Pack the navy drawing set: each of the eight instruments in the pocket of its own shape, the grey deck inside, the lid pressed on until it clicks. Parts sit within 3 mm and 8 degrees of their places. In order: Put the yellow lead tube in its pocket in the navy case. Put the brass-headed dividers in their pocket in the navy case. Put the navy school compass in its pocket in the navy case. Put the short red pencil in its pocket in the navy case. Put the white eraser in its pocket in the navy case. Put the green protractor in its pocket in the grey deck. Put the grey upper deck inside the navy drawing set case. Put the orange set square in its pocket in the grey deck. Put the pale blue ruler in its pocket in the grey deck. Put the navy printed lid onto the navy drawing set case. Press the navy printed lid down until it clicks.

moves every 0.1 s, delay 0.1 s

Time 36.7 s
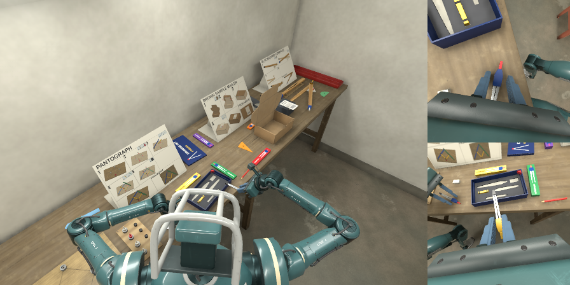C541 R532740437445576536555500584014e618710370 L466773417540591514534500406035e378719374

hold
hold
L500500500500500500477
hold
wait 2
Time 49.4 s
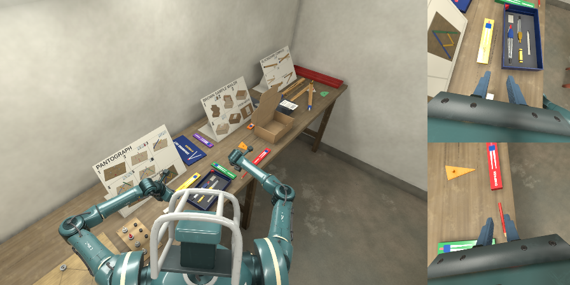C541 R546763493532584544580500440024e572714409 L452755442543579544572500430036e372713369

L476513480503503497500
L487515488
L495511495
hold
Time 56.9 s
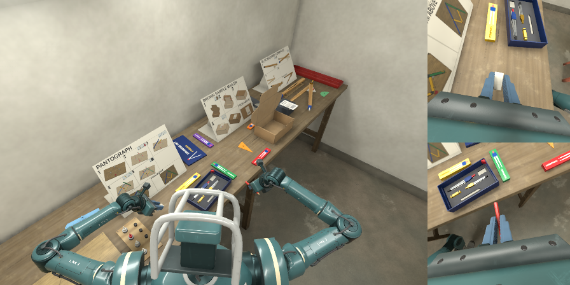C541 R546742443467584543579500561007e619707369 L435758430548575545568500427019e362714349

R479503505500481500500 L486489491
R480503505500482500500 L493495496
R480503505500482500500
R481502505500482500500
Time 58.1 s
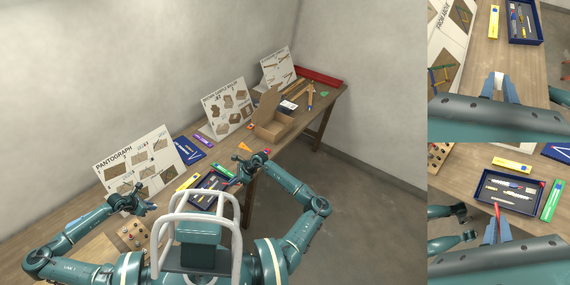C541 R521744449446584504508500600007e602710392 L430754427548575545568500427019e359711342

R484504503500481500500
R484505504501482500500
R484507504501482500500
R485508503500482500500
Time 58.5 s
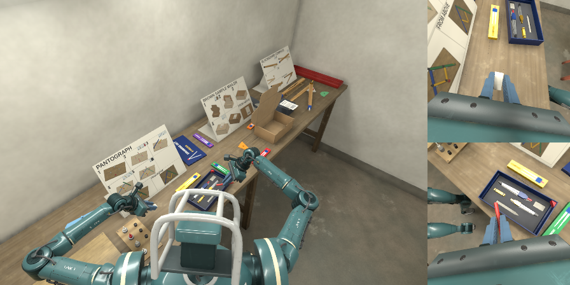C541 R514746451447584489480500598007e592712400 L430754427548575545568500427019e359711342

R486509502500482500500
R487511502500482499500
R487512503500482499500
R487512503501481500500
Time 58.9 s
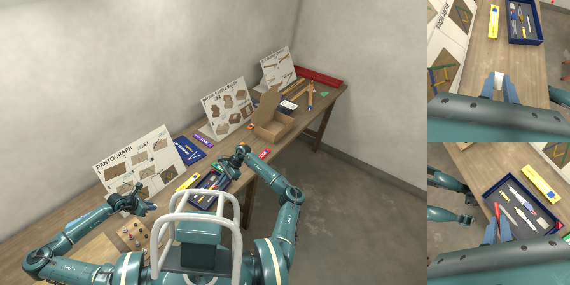C541 R508751452452584474454501589007e580713406 L430754427548575545568500427019e359711342

R488513503501482500500
R489513503500482500500
R490513503500482500500
R491511502501482500500
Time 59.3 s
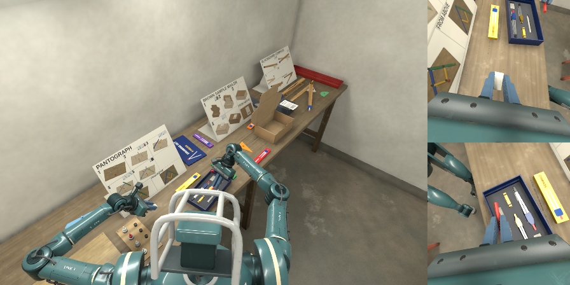C541 R503756453461584462431500573007e566714411 L430754427548575545568500427019e359711342

R493510501501483499500
R494514501500489499500
R494517502
R497512502
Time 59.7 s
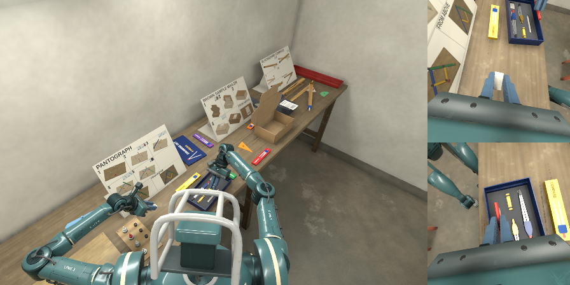C541 R500762454469584455418501557007e553714413 L430754427548575545568500427019e359711342

R499504501
R500500500501500500500
hold
hold
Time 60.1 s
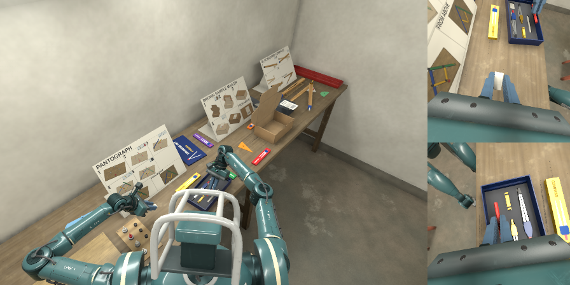C541 R499763454469584456418500557007e551715412 L430754427548575545568500427019e359711342

hold
hold
R502511499499501500500
R503521498
R503523498500501500500
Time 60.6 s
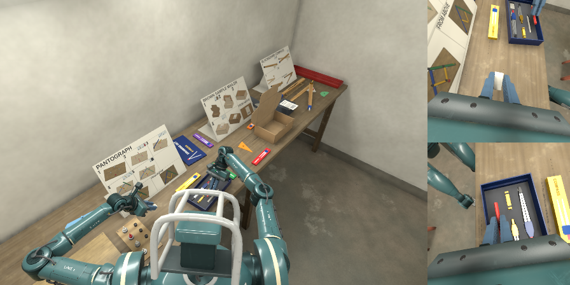C541 R500767454469584455419501558007e551716412 L430754427548575545568500427019e359711342

R502518498
R501510499500501500500
hold
hold
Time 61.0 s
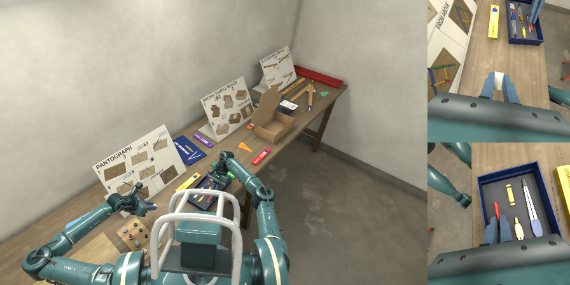C541 R501773453468584456419501559007e553720412 L430754427548575545568500427019e359711342

hold
hold
R499501500
R499502500
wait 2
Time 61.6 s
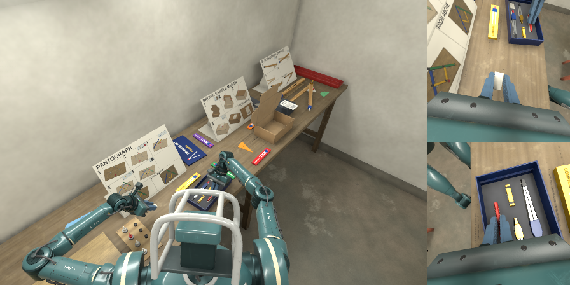C541 R500773453468584456419501559007e552720412 L430754427548575545568500427019e359711342

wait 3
R500500500499500500506
hold
R500500500500500500500
hold
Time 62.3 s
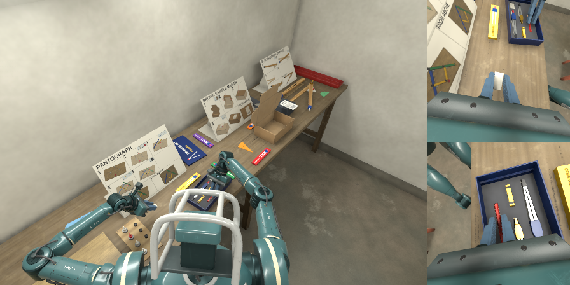C541 R500773453468584455419501559013e551720412 L430754427548575545568500427019e359711342

hold
hold
R500487500 L510498508500499500500
R501473499 L520497517
R506463498500503500500 L529496526500498500500
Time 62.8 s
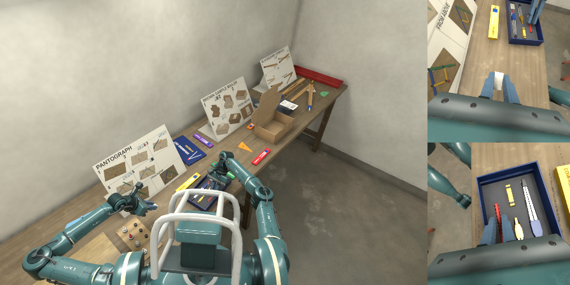C541 R500771453468584455419501559013e552720412 L432754428548575545569500427019e360712343

R512460496499507501500 L535495530500497500500e518500545
R519463494498512502500 L539495532500497500500e522498547
R525470491497515503500e549491490 L539496532500497500500
R529475490496517504500 L538498532500497500500
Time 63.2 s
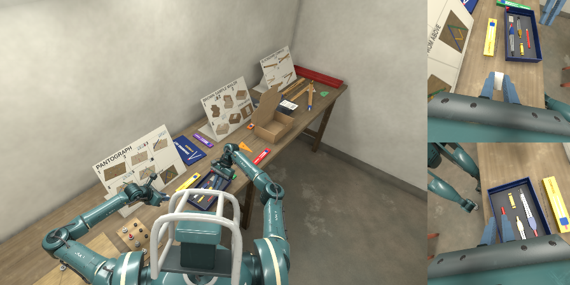C541 R505755452463583458426501567013e564714411 L446752440547575546571499429019e367712362

R531478489497518504500 L538498532501497500500
R533485489497518504500 L538499532501496500500
R535490489497518504500 L538500533500496500500
R536494489498518504500 L538501533500497500500
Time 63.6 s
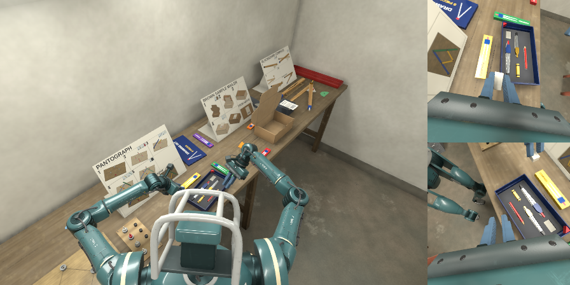C541 R518746447449579467446500584013e586713403 L463751454545575548574499433019e381713379

R537497489498517504500 L538503532501497500500
R538495489498517504500 L538505532501497500500
R538494489498518504500 L538508533501497500500
R537490489499518504500 L538511532501497500500
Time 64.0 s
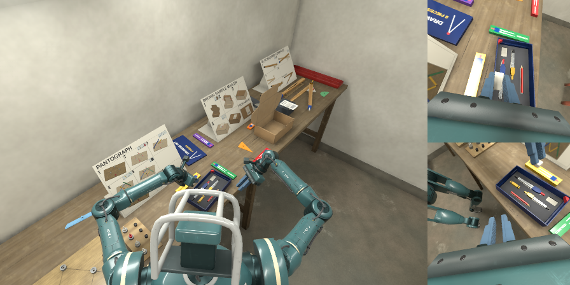C541 R534744442437575480470500595013e605714389 L480752468542576550577499436019e399713392

R536488489499517504500 L537513531501497500500
R529489492500513503500 L535515531500497500500
R520493494500509502500 L532517528500497500500
R510496497 L522518520
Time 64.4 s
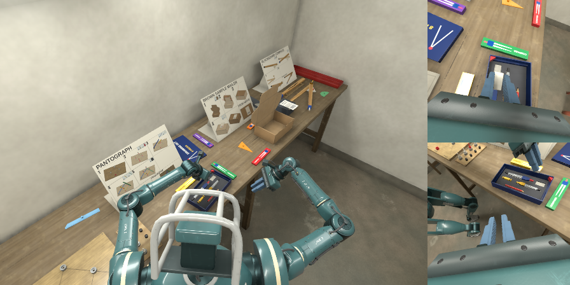C541 R548740437430572496494500600013e617712372 L496757481540576551579499439019e421716399

L512517511501499500500
R499500500500500500500 L503511505
hold
hold
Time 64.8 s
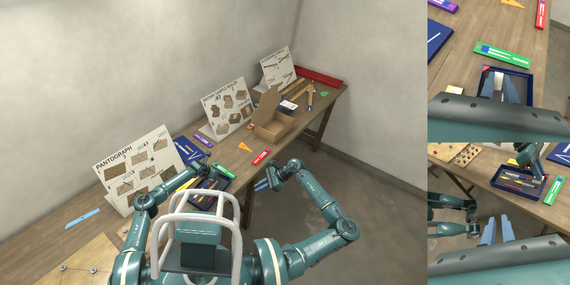C541 R551739436429571499498500600013e618712369 L503764487539576552581499441019e433719400

hold
L500500500
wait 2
L496504502500499500500
L493509504500498500500
L494513503
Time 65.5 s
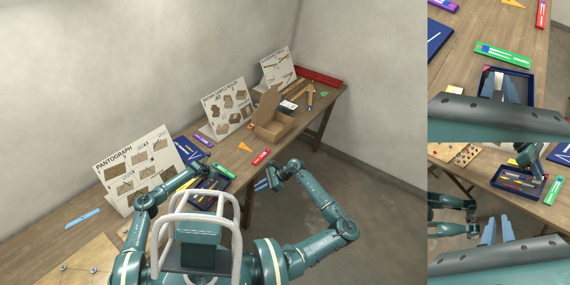C541 R551739436429571499498500600013e618712369 L502764487539576553581499441019e433719400

L499513501
L500509500
hold
L500500500
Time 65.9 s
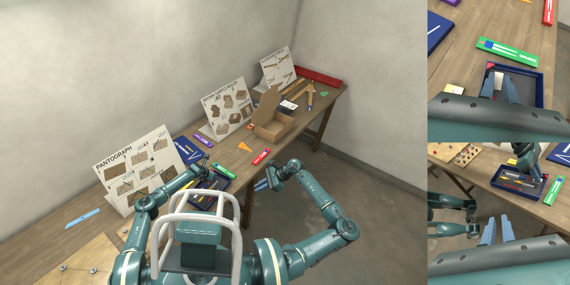C541 R551739436429571499498500600013e618712369 L501769488538576553582499442019e433722400

hold
hold
L500503500
L500506500
hold
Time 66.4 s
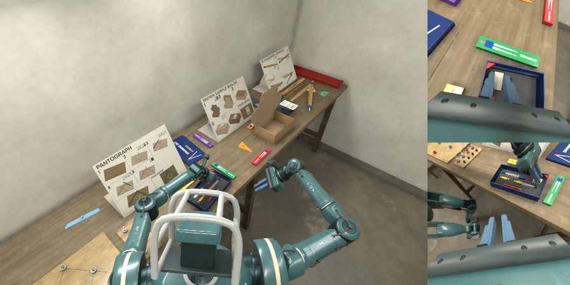C541 R551739436429571499498500600013e618712369 L501770488538576553582499442019e433722400

L500502500
hold
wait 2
L500500499500500500510
L500500499500500500504
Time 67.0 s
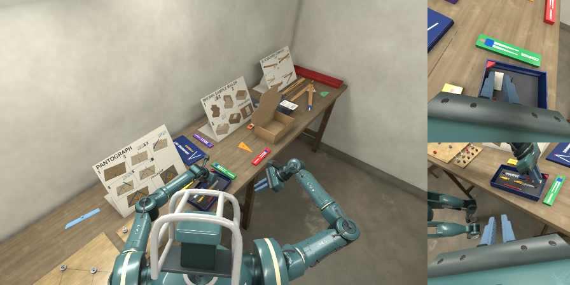C541 R551739436429571499498500600013e618712369 L501771488538575553582499442019e433722400

hold
hold
hold
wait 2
L500488501
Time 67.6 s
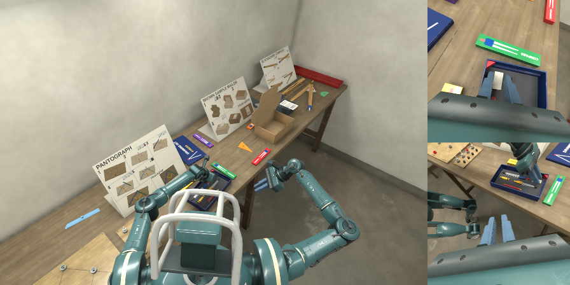C541 R551739436429571499498500600013e618712369 L501771487538575553582499442023e433722400

L499474500500499500503
L494461499500496500500
L488459497500492500500
L478474495500489500500
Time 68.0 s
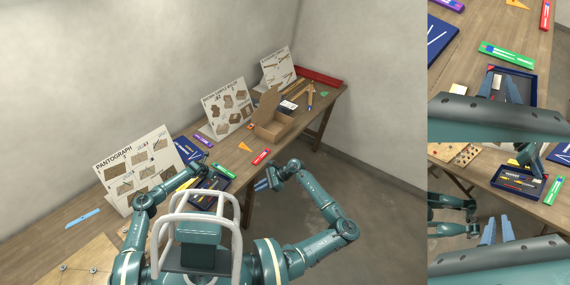C541 R551739436429571499498500600013e618712369 L500761487537575554583499444026e431717400

L471497493500488501500
L476513495500490500500
L487518497500493500500
L495513498
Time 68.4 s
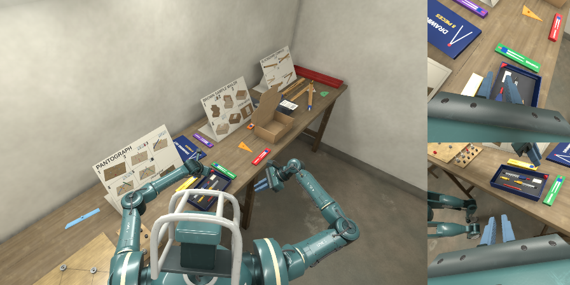C541 R551739436429571499498500600013e618712369 L491756485528575560590500457026e421714400

hold
R500500500
hold
B501499499
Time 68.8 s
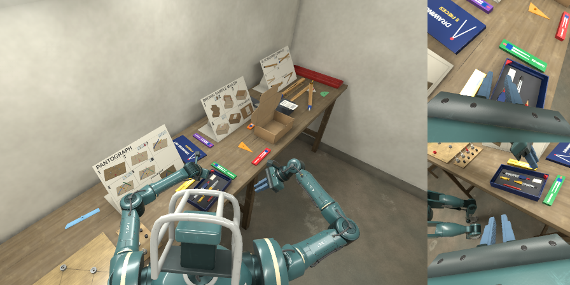C541 R551739436429571499498500600013e618712369 L488760485526575561592500461026e420715399

B505496491
B512490477
B520484460
B526477447
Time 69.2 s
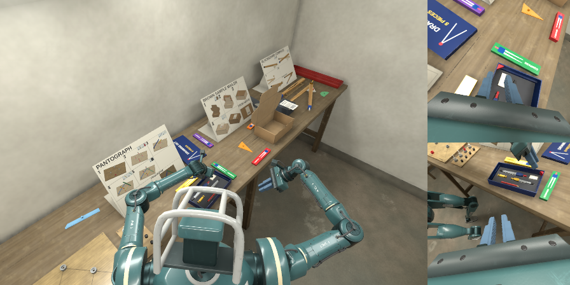C541 R558739437430571502503500600013e622712368 L498760488529575559590500457026e424715404

B531473437
B534470432
B534470431
B532472435
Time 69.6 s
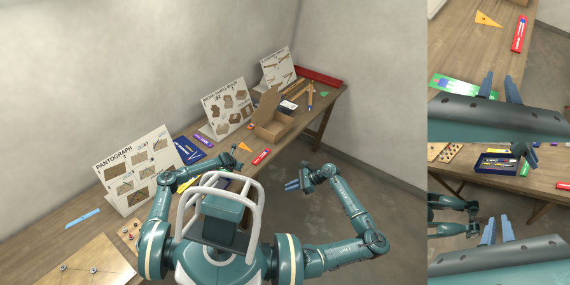C541 R591739437431571516522500598013e639712357 L542760499539575553580500440026e451715428

B527476443
B521481455
B514488470
B507495487
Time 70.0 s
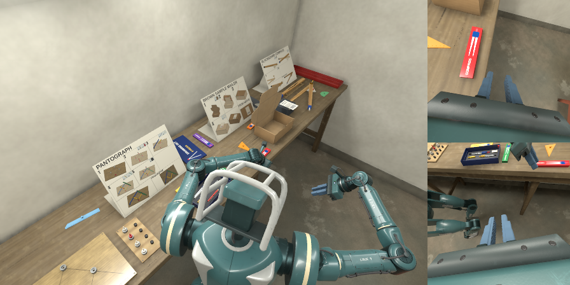C541 R618739432434571526537500593013e653712344 L579760500547575546570500429026e481715447

B503499498
B505498502
B510495501
B516492500
